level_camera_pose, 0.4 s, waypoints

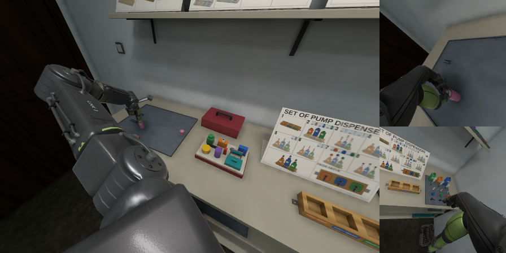R 443 126 -202, -1 100 -1, 85 1 53, 96, tips 15 -12 123, 21 106 124, 4 106 125, -13 107 122, -28 104 102. L -330 497 661, 0 100 1, 47 1 -88, 3, tips 15 -38 124, 23 -58 125, 6 -55 125, -10 -43 56, -22 -42 51. Base. Head 58 40. Camera 590, 0 65 76, 100 0 0
R611531200499600499585501553096t500500500i500500500m500500500r500500500l500500500 L418624415500600501547501412003t500500500i500500500m500500500r500500500l500500500 B500500500 E500500

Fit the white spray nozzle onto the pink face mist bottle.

L417624415500600501547501412000t500485494i498511496m500507497r500501500
